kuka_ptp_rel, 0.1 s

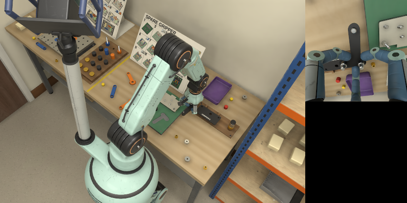R joints 6 26 121 1 26 -54, 398 -46 76, 0 -1 -100, 68 73 0, 26, tips 0 -20 131, 17 9 130, -20 11 131. Torso joints 286. Base. Camera -344 -388 1322, 43 35 -83, 64 -77 0

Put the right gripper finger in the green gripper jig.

PTP_REL {A1 -2.95, A2 -1.72, A3 4.09, A4 -1.32, A5 -2.24, A6 4.34}
GRIP(11.1)
